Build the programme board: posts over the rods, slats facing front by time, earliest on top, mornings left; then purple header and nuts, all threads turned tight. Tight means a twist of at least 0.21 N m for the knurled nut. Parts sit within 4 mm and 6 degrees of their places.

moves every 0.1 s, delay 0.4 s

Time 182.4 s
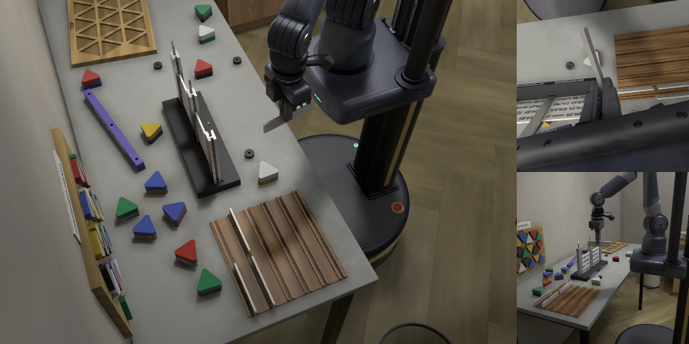C555 R518726444500600500550500414004e550615499

R492495512500518500500
R488496511501518500500
R484497509501519500500
R481498506500519500500
R477499505500519500500
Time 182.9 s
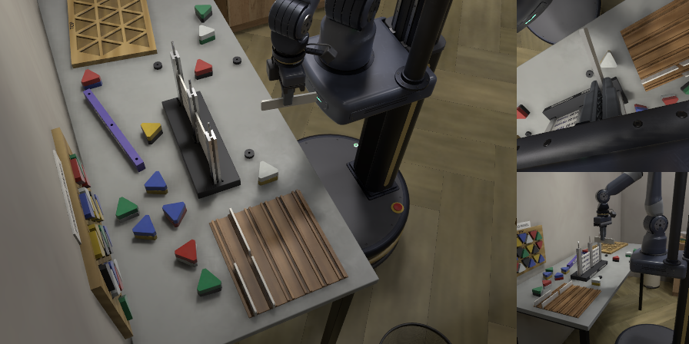C555 R517723452500600500516500401004e555613508

R475500504500519500500
R473501503500519500500
R473500503500519501500
R473500502500519501500
R473500502500519500500
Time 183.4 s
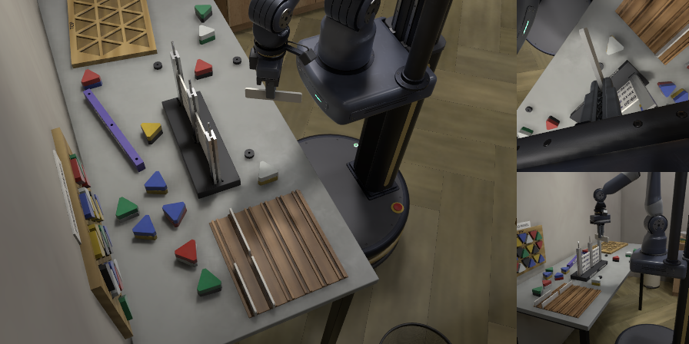C555 R507722456501600500480500402004e553613507

R473500503500519500500
R473500503500519500500
R473500503500519501500
R473501502501519501500
R474501502501518500500
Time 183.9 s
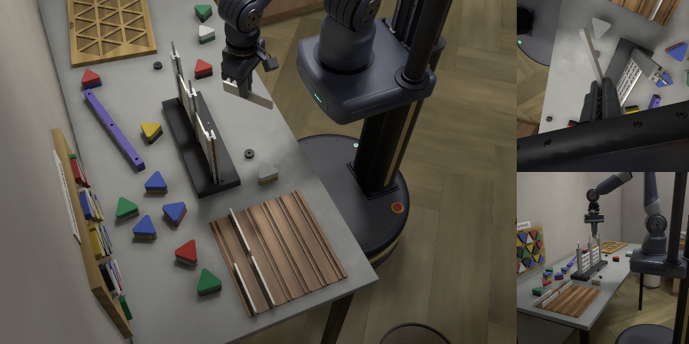C555 R493722457501600500447500415004e545615503

R473500503500519500500
R473500503499519500500
R475500503500518500500
R480500502500515501500
R485500502500511501500
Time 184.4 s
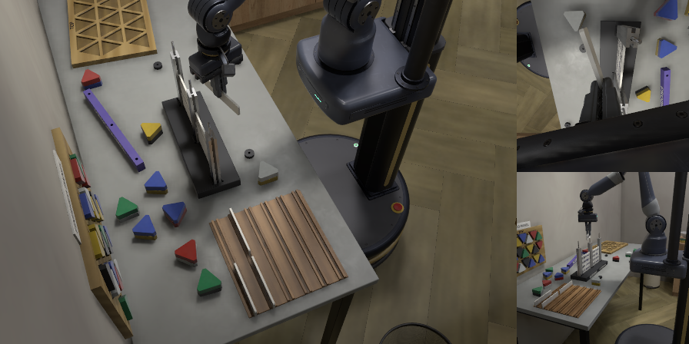C555 R478722458501600501420501439004e536617499

R492500502
R498499501500501500500
hold
hold
R499509504
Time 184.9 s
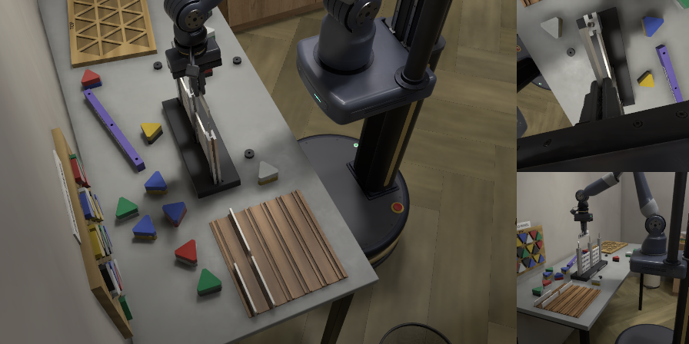C555 R467723459500600500407500463004e529620497

R497520507500500501500
R498528506
R500530503
R500524501
R501517501
R501518501500500500500
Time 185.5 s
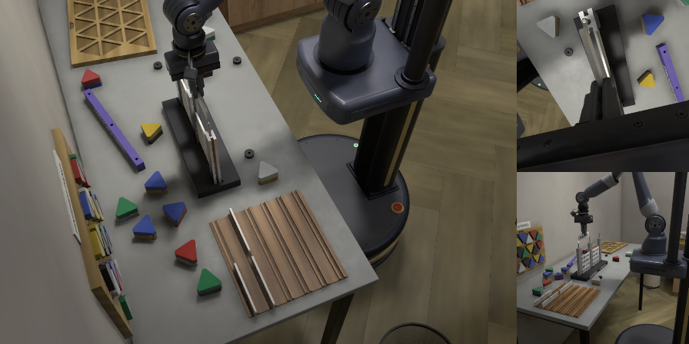C555 R466727461500600500407500464004e526621496

R501523501
R501528501
R501528501
R500522501
R500514501
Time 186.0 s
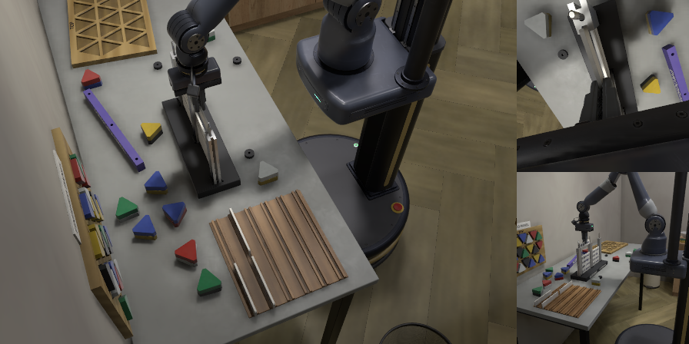C555 R466740461500600500407500463004e520625493

R501506501
hold
R501500500
hold
R500500501500500500512
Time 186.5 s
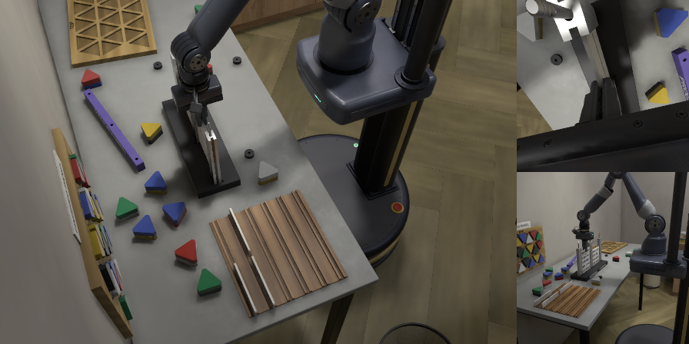C555 R466753461500600500407500463004e514630489

hold
hold
hold
hold
hold
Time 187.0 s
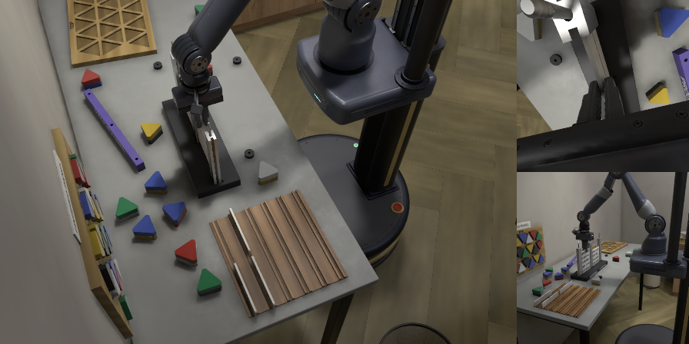C555 R466753461499600501407500463012e514630488

R501497500
R501489500
R499480500
R492478498
R483481494
R469487488
R459493483
